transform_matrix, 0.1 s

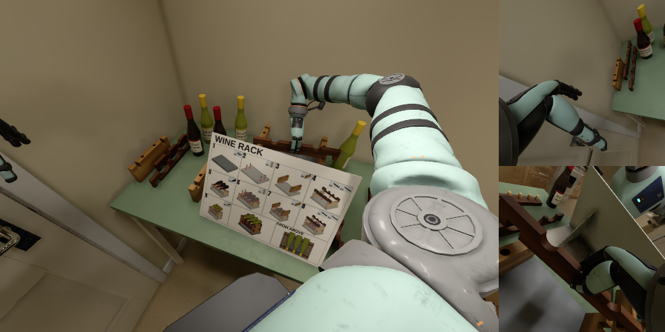R 418 -454 157, -2 -3 -100, -70 71 -1, 9, tips 13 28 104, 20 50 105, 5 50 105. L 477 176 378, 0 0 -100, -100 0 0, 81, tips 13 10 103, 18 -89 104, 3 -90 105. Base. Head -32 46. Camera 83 -43 608, 56 -36 -74, -52 -85 2
right matrix: -0.712 -0.702 -0.022 0.418 -0.701 0.712 -0.031 -0.454 0.037 -0.007 -0.999 0.157; gripper: 0.009; thumb: 0.013 0.028 0.104; index: 0.020 0.050 0.105; middle: 0.005 0.050 0.105
left matrix: 0.000 -1.000 -0.004 0.477 -1.000 0.000 0.002 0.176 -0.002 0.004 -1.000 0.378; gripper: 0.081; thumb: 0.013 0.010 0.103; index: 0.018 -0.089 0.104; middle: 0.003 -0.090 0.105
base: 0.000 0.000 0.000
head: -0.551 0.800

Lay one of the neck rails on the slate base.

right matrix: -0.771 -0.637 -0.003 0.428 -0.637 0.771 -0.011 -0.447 0.010 -0.006 -1.000 0.149; gripper: 0.000; thumb: 0.015 0.044 0.098; index: 0.018 0.041 0.103; middle: 0.004 0.042 0.101
left matrix: 0.000 -1.000 -0.005 0.477 -1.000 0.000 0.002 0.176 -0.002 0.005 -1.000 0.378
